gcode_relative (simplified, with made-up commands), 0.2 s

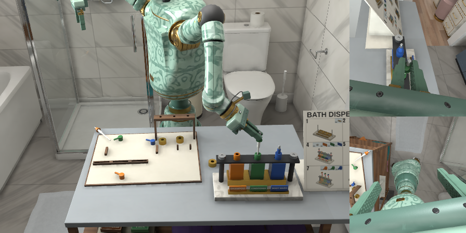R 443 -119 438, 0 0 -100, 0 -100 0, 110. L 2 770 232, -62 48 -62, 61 79 0, 12. Base. Camera 668 1741 1032, -29 -80 -53, -93 36 -3

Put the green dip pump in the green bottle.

T2 G91 G1 X-0.7 Y-0.9 Z-25.1 A0.0 B0.0 C0.0 S7.8
